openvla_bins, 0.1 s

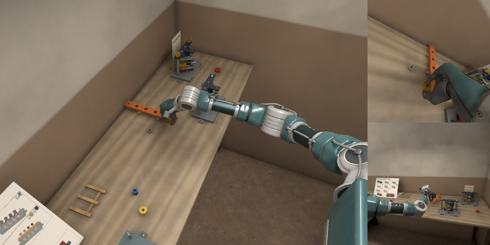R -65 -7 1171, 0 66 75, -72 -52 46, 11, tips 15 30 124, 15 67 125, 6 44 64, -9 41 57, -21 41 52. Base. Camera 924, 0 -67 -74

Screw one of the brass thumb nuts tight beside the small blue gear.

139 113 123 128 115 113 0 128 128 128 128 128 128 128 128 128 128 128 128 128 128 128 128 128 128
